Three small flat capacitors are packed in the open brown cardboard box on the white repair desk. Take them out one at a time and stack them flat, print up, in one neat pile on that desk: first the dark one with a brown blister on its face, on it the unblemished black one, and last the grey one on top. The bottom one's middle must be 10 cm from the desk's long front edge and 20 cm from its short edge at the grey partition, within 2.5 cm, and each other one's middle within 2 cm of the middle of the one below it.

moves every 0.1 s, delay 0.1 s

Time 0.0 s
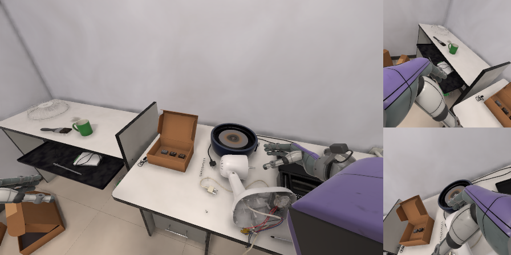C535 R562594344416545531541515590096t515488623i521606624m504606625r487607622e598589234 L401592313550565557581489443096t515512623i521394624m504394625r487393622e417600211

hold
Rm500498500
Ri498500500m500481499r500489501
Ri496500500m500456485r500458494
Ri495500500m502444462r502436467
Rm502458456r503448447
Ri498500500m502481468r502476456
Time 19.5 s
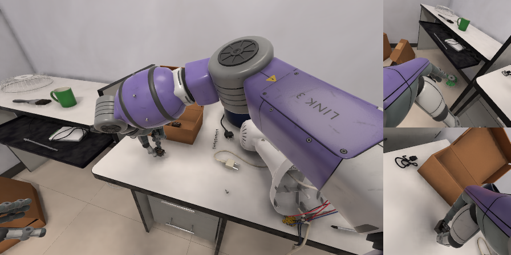C535 R471593353526597495528497596015t515521625i516556626m506545563r490543556e521520316 L411590294550565557581488443096t515512623i521394624m504394625r487393622e422599192

R499503496500497500500
R498506492500493500500
R498507490500492500500
R498508490500492500500
R498510491500494500500
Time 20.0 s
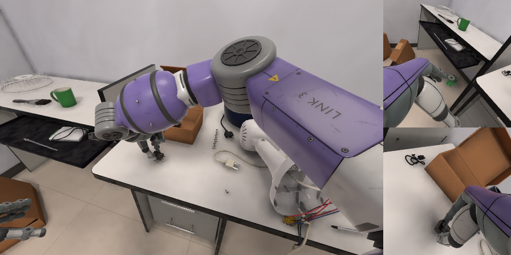C535 R470595350526597498519497598015t515521625i516556626m506545563r490543556e522520316 L411590294550565557581488443096t515512623i521394624m504394625r487393622e422599192

R499511493500495500500
R499510496
R500508499t500509498i501491497
R500505500t500503499i500497499
R500503500t500499500i500501500
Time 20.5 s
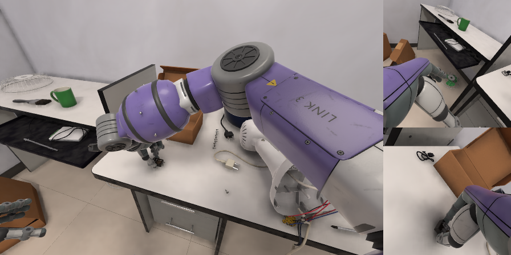C535 R469600347526596499513497599015t515521625i516556626m506545563r490543556e522522317 L411590294550565557581488443096t515512623i521394624m504394625r487393622e422599192

Rt501499500
Rt501498500i500502500
Rt501498500i500502500
Rt501495500i499507499m500500502r500499502
Rt501490500i499520498m500501504r500499505
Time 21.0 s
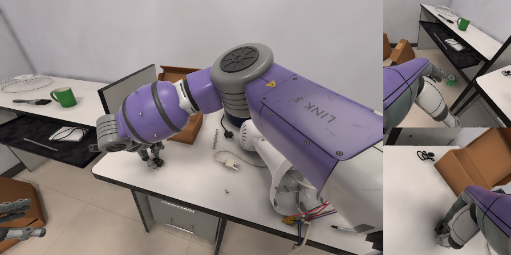C535 R469600347526597499513497599018t514519624i516558626m506545563r490543556e522522317 L411590294550565557581488443096t515512623i521394624m504394625r487393622e422599192

Rt501483499i499525498m500499505r500497506
Rt502481499i500518500m500498508r500498506
Rt502485499m500498507r500499505
Rt501491499i500501501r500500504
Ri500499500m500500502
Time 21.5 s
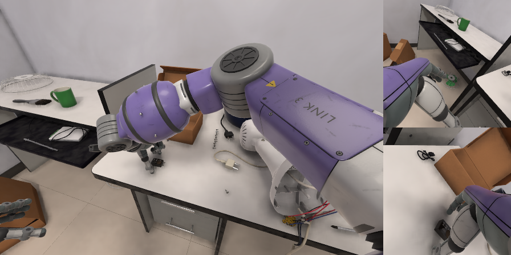C535 R469600347526597499513497599051t516497623i515582625m506544573r490540564e522522317 L411590294550565557581488443096t515512623i521394624m504394625r487393622e422599192

Rt501500500m500500501
Rt499507501m500500501
R500497500t501509501
R500492500t501510501
R501486502500500501500t500506500
R502481505501500504500t499504500
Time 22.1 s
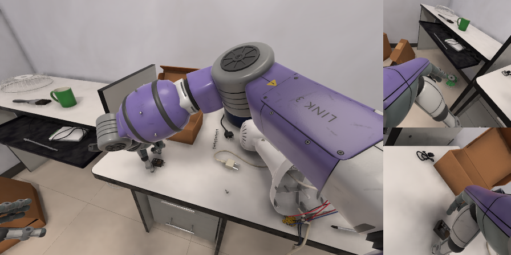C535 R469598347526597499513497599042t517505624i515581625m506544574r490540566e523521317 L411590294550565557581488443096t515512623i521394624m504394625r487393622e422599192

R504479510502501508500t499505500i500495500
R507480516502502511500t499506500
R509480520503503514500t499506500
R510480522504503516500t500505500e534490503
R511480524504503517500t500504500
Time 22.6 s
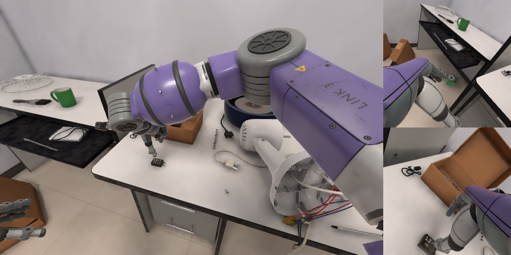C535 R471589354511599502516496599033t515512624i515577625m506544574r490540566e533517319 L411590294550565557581488443096t515512623i521394624m504394625r487393622e422599192

R512480526504503518500t500499500
R513482528504504519500t500504500i500494500m500500499
R513486530504504519500t500501500i500499500m500500501
R514491532504504518500t500505500i500496500m500500499
R515495535504503518500t500501500i500503500m500500501e528510499
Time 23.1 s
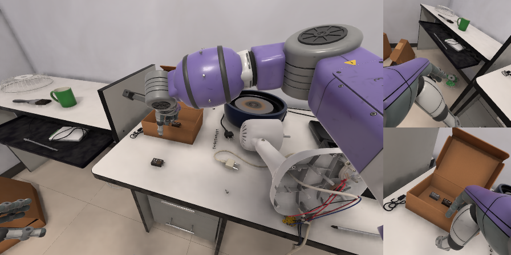C535 R476579368479597510524495597027t515516624i515573625m506544574r490540566e552516319 L411590294550565557581488443096t515512623i521394624m504394625r487393622e422599192

R515501538504503518500e525513498
R515509540504504518500e520520499
R512517538504503516500e510521501
R510526532503502511500
R505527522502501507500
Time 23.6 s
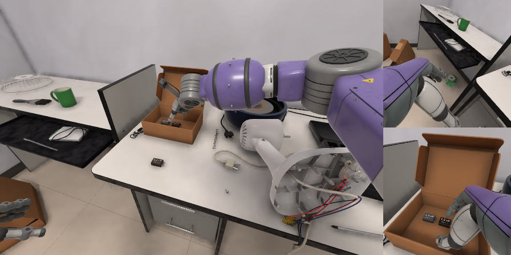C535 R483581388450585518531498595027t515517624i515576625m506543575r490540566e563524319 L411590294550565557581488443096t515512623i521394624m504394625r487393622e422599192

R502523515501501504500
R501516509501501502500
L500500500
hold
hold
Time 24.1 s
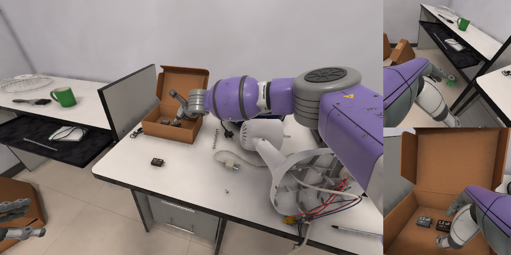C535 R484590395445581520532498595027t515517624i515576625m506543575r490540566e561531320 L411590294550565557581488443096t515512623i521394624m504394625r487393622e422599192

hold
R499505505
R497510510t500502500i500498500
R497514512m500500499
R497514512t501509499i501491499m500500498r500500499
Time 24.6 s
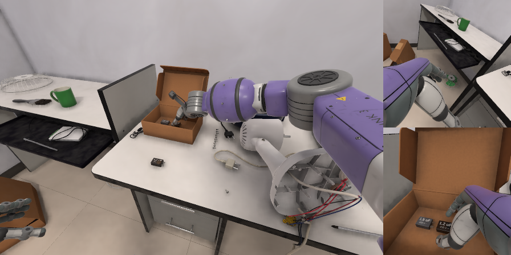C535 R483593398445581520532498595026t515518624i515575625m506543575r490540566e559532320 L411590294550565557581488443096t515512623i521394624m504394625r487393622e422599192

R498513509t500500501i499500500m500500499r500500501
R499512505t500506499i500494499m500500499r500500499
R500510502t499499501i499500501m500500501r500500501
R500507501t500504500i500497500
R500503500t500503501i500497501
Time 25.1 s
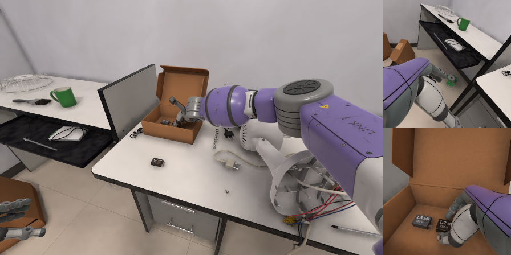C535 R483599401445581520532498595019t515523624i515570625m506543573r490540566e555537321 L411590294550565557581488443096t515512623i521394624m504394625r487393622e422599192

R500503500t500504500i500495500
Rt499505500i500495500
Rt499506500i500494500
Ri500495500
Rt498506500i500494500
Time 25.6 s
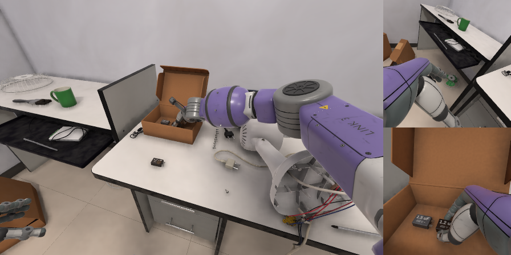C535 R483599401445581520532498595012t517527625i515564626m506543574r490540566e554537321 L411590294550565557581488443096t515512623i521394624m504394625r487393622e422599192

Rt499506498i501495498
R500501501t500514496i502488496m500500498r500500498
R500499500t500521493i503482493m500500497r500500497
R500494499t500522493i503481493e501493500
R501487496t500515496i502487496m500500497r500500497e505489500
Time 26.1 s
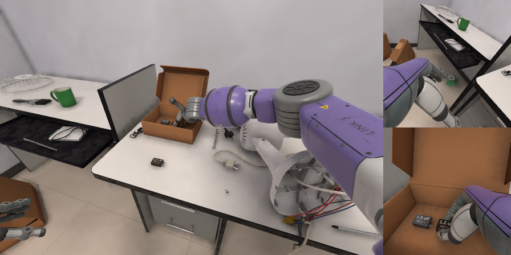C535 R483599401445581520532498595009t516529625i515562625m506544572r490540564e554537321 L411590294550565557581488443096t515512623i521394624m504394625r487393622e422599192

R502480490t500509498i501492498m500500497r500500497e512486499
R504477483m500500497e518485498
R502469478t501511497i502490497m500500497r500500497
R499464474t501513496i502488496m500500497
R495466466t501515495i502486495m500500497r500501497
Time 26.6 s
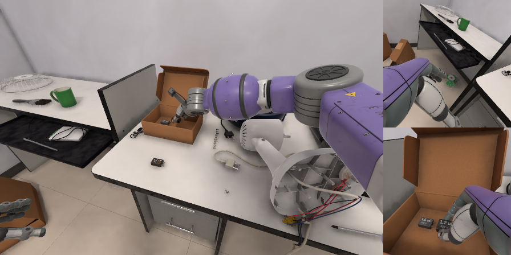C535 R483584392445581521532497595010t516529625i516563625m506544567r490540559e563528319 L411590294550565557581488443096t515512623i521394624m504394625r487393622e422599192

R491475458t501517495i502484495m500500497e512484496
R487488452t502518495i503482494m500500497r500501498
R486501449t502520494i503480493m500501498r500501498
R486512450499499500500m500501498
R486518453r500501499e495505502
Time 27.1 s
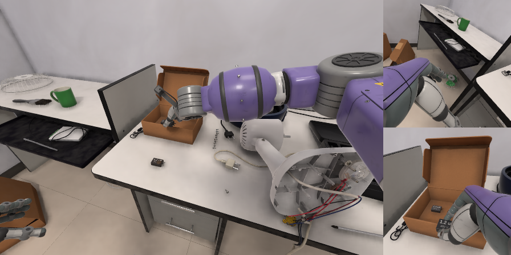C535 R477580368445581521532497595009t516529624i515562625m507545563r490542556e567525318 L411590294550565557581488443096t515512623i521394624m504394625r487393622e422599192

R488521459r500501500e490507503
R490521465500499500500t502517495i503484494r500501500e490509503
R493517475t501511497i502489497e492510503
R495512484t501509498i501491498e493506502
R497507491
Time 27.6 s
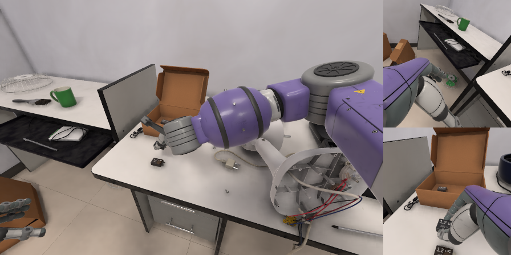C535 R473588351444581520531498595010t516529624i515563626m507545562r490543556e563528319 L411589294550565557581488443096t515512623i521394624m504394625r487393622e422599192

hold
hold
hold
R499503496
R497507491500499500500
R496510489
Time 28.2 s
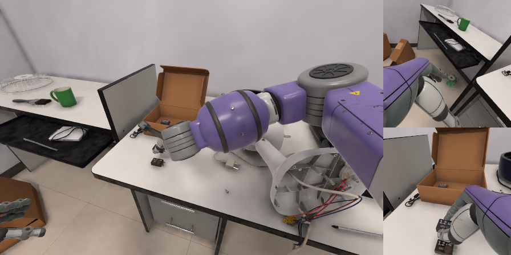C535 R472590350444581520531498595010t516529625i515563626m507545562r490543556e562529320 L411590294550565557581488443096t515512623i521394624m504394625r487393622e422599192

R497510490500499500500
R498510492
R499510495500499500500
R499508498
R500506499t501507499i501493498
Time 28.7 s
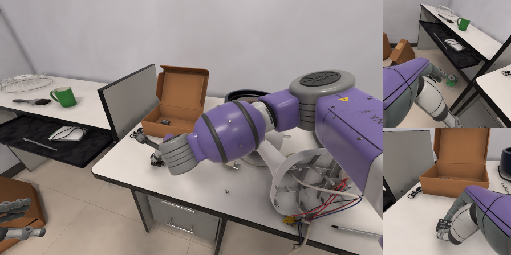C535 R471595345444581519529498596010t516529625i515563626m507545562r490543556e560533320 L411590294550565557581488443096t515512623i521394624m504394625r487393622e422599192

R500504500t500502499i500498499
Rt500499500i500501500
Rt500499500i500501500
Rt500498500i500502500
Rt500498500i500502500
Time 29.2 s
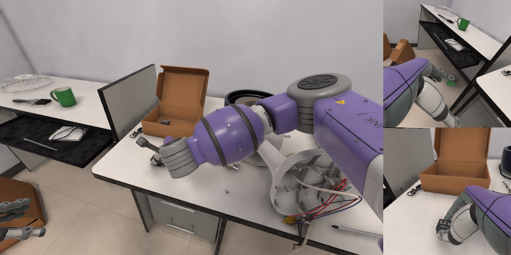C535 R471597345444581519529498596013t516527625i515564626m507545562r490543556e560534320 L411590294550565557581488443096t515512623i521394624m504394625r487393622e422599192

Rt500495500i500507500m500500502r500499502
Rt500490500i500511500r500499505
R500496500t499492500m500498507r500497506
R500491500m500498508r500498506e500492500
R500484504m500499508r500499505
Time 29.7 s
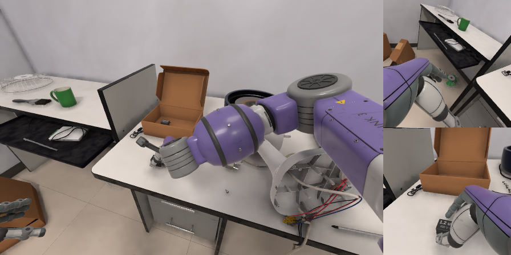C535 R471596345444581519529498596026t516518625i515575626m507544565r490541560e560534320 L411590294550565557581488443096t515512623i521394624m504394625r487393622e422599192

R500479511
R500477522m500501503r500500502
R499477533500501500500e502486499
R500478542r500500501e501486499
R500477549500501500500e499487499
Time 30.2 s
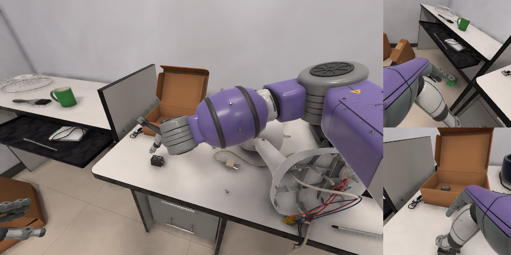C535 R471586354444581519530498595028t515517625i515576626m507544574r490540565e562527320 L411590294550565557581488443096t515512623i521394624m504394625r487393622e422599192

R500480552e495491500
R500485555500501500500e488496502
R500497554e484502503
R500506554500501500500
R501516547
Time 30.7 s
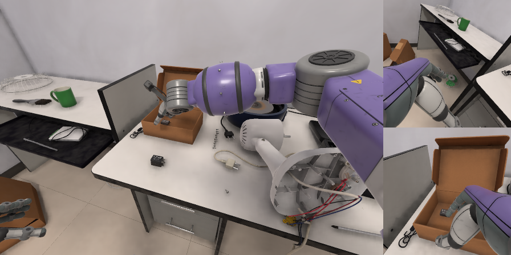C535 R471578382445581519531498595028t515517625i515576626m507544574r490540566e558524320 L411590294550565557581488443096t515512623i521394624m504394625r487393622e422599192

R501525537
R502527525501501500500
R502524516
R501515508
hold
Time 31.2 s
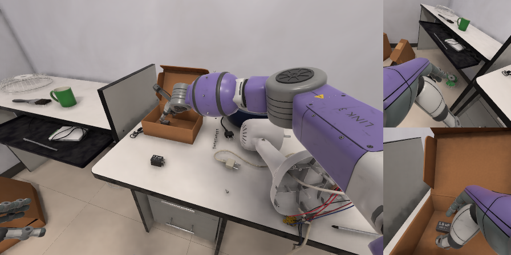C535 R472588399445581520532499595028t515517625i515576626m507544574r490540566e548532321 L411590294550565557581488443096t515512623i521394624m504394625r487393622e422599192

hold
hold
R500502500
R499506504e493500500
R497509509t500504500i500496500
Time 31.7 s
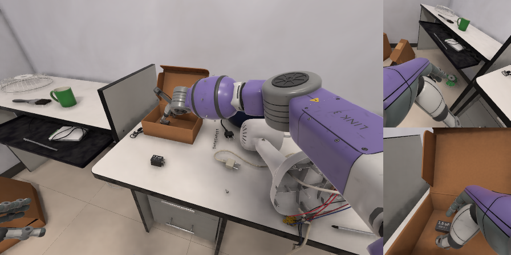C535 R472590400445581520532498595028t515517625i515576626m507544574r490540566e547533321 L411589294550565557581488443096t515512623i521394624m504394625r487393622e422599192

R497511511t500505499i500495499
R498513510t500511498i501489498m500500498r500500498
R498512508t500502500i500497500m499500500r500499500
R498511505t500505499i500494499m500500499r500500499
R499509502t500498501i500501501m500500501r500500501
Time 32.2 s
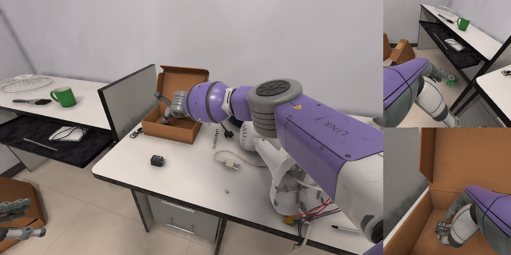C535 R470597405445581520532498595017t515524624i516569625m506544573r490540565e540538321 L411590294550565557581488443096t515512623i521394624m504394625r487393622e422599192

R500507501t500502500i500496500
R500504501t500502501
Rt500504500i500496500
Rt500504500i500496500
Rt500505500i500496500
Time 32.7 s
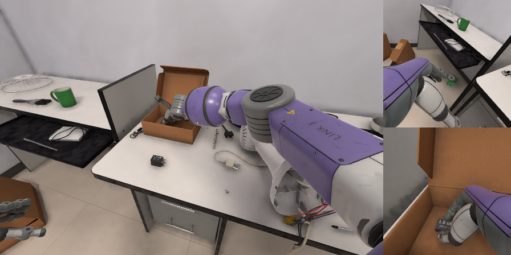C535 R470599406445581520532498595013t515526624i516565625m507544574r490540566e539540321 L411590294550565557581488443096t515512623i521394624m504394625r487393622e422599192

Ri500498500
Rt500506498i501494498
R500500500t500513496i502487496m500500497r500500497
R500495499t500516495i502484494
R501487497t500510497i501491497m500500497r500500497
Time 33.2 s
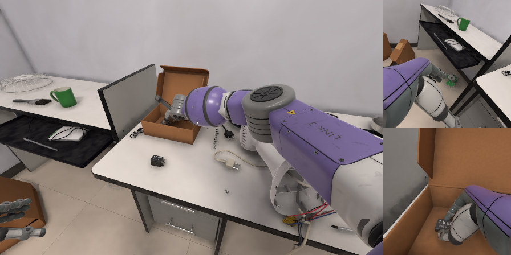C535 R470599405445581520532498595010t516529624i516563625m507544572r490540564e539540320 L411590294550565557581488443096t515512623i521394624m504394625r487393622e422599192

R502480490t501507498i501493498m500500497r500500497
R503475483m500500497
R502468477t501509498i501492498m500500497r500500497e523475501
R500463473t501511497i501490497m500500497r500501497e523472499
R500467464499499500500t501513497i502488496m500500497e524476498
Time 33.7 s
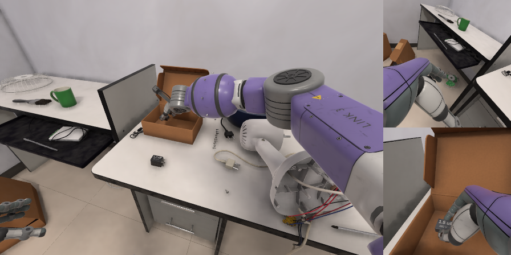C535 R471586397445581521532498595010t515528624i515563625m507544568r490540560e548532321 L411590294550565557581488443096t515512623i521394624m504394625r487393622e422599192

R500478455t501515496i502486495m500500497r500501497e527483496
R501490449500498500500t502516495i503484494m500500497r500501498e525490496
R502500445t502518494i503482494r500501498e522494496
R503507446i503483494m500501498r500501499
R503513448499499499500r500501499
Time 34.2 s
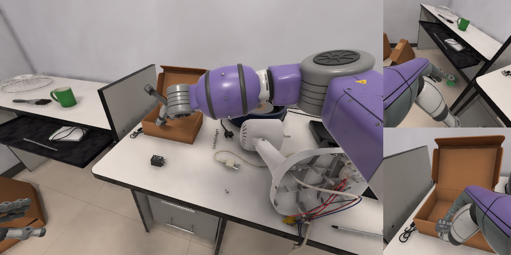C535 R472579370444581521531497595009t516529624i516563625m507544563r490542556e562524319 L411590294550565557581488443096t515512623i521394624m504394625r487393622e422599192

R502516454
R502515461499499500500e503504500
R501513471e500503500
R501509480499499500500t501514496i502485495
R500505489t501508498i501491497
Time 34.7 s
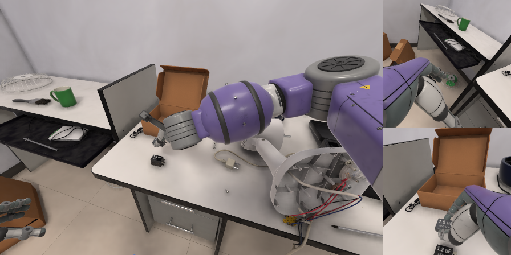C535 R473585352444581519530498595009t516529624i516563625m507545563r490543556e564527319 L411590294550565557581488443096t515512623i521394624m504394625r487393622e422600192

Rt501506499i501493498
hold
Rt501508498
R499500499
R498503495
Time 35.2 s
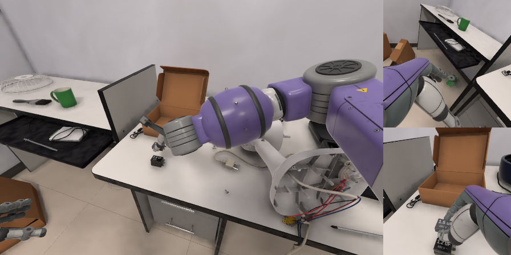C535 R473587350444581519529498596011t516528624i516563625m507545563r490543556e564527319 L411590294550565557581488443096t515512623i521394624m504394625r487393622e422599192

R497507490
R497509489
R497510491
R498510493
R499509495
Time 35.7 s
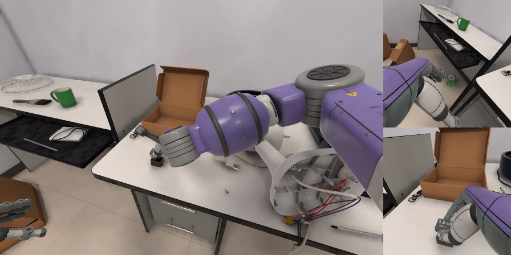C535 R471591346444581518529498596011t516528624i516563625m507545563r490543556e562530320 L411590294550565557581488443096t515512623i521394624m504394625r487393622e422599192

R499507497
R499506499t500506499i500495499
R500504500t500502500i500498500
R500502500t500499500i500501500
Rt500499500
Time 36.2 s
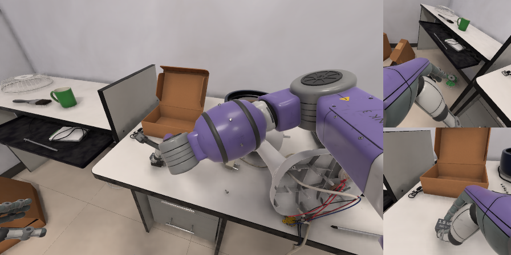C535 R471594345444581518529498596012t516528624i515564625m507545563r490543556e561532320 L411590294550565557581488443096t515512623i521394624m504394625r487393622e422599192

R500500500t500498500i500502500
Rt500498500i500502500
Rt500494500i500506500m500500502r500499502
Rt500491500i500510500m500499506r500499505
R500497500m500498507r500497506
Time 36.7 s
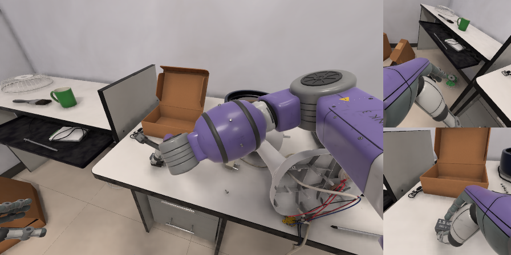C535 R471594345444581518529498596018t515523624i515568625m507545564r490542557e561532320 L411590294550565557581488443096t515512623i521394624m504394625r487393622e422599192

R500492500m499499507r500498506e499493500
R501485500m499500506r500499505e502488500
R502480500i500501500r500500504
R507474502
R513470502t500499500i500501500
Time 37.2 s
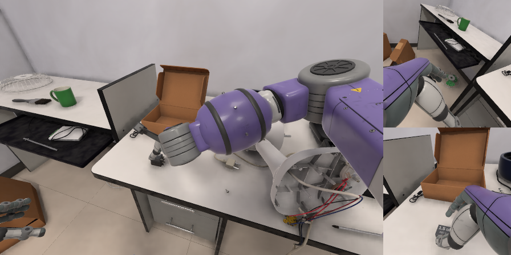C535 R472586345444581519529498596028t515517624i515576625m506544573r490540565e562527319 L411589294550565557581488443096t515512623i521394624m504394625r487393622e422599192

R519468503t500494500i500507500e525484492
R524466504t500488500i500512500e528481489
R524468505t500484500i500516500
R522471505t500486500i500514500
R517479503
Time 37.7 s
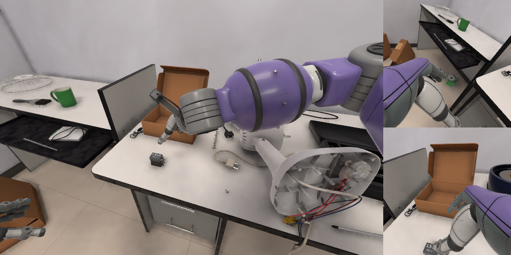C535 R483569347444581519529498596048t515504624i515590625m506544574r490540566e575520315 L411589294550565557581488443096t515512623i521394624m504394625r487393622e422599192

R513483502t500496500
R507490501
hold
R500500501
hold
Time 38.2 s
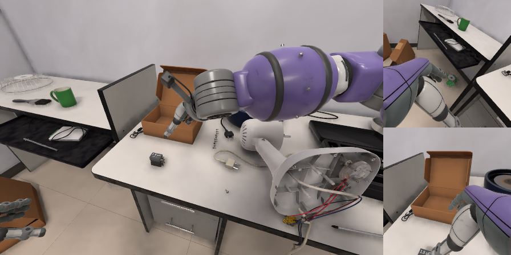C535 R487563347444581518529498596057t515498624i515596625m506544574r490540566e582518311 L411590294550565557581488443096t515512623i521394624m504394625r487393622e422599192

hold
hold
hold
hold
hold
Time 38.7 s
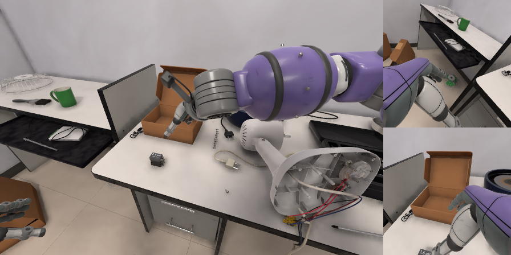C535 R487563348444581518529498596057t515498624i515596625m506544574r490540566e582518311 L411590294550565557581488443096t515512623i521394624m504394625r487393622e422599192

hold
hold
hold
hold
hold
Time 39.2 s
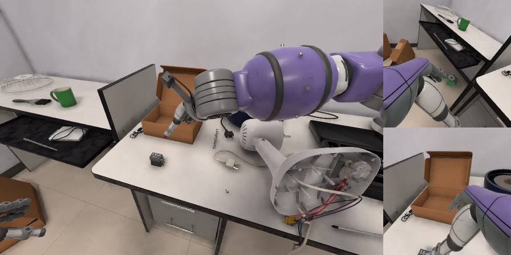C535 R487563348444581518529498596057t515498624i515596625m506544574r490540566e582518311 L411590294550565557581488443096t515512623i521394624m504394625r487393622e422599192

done
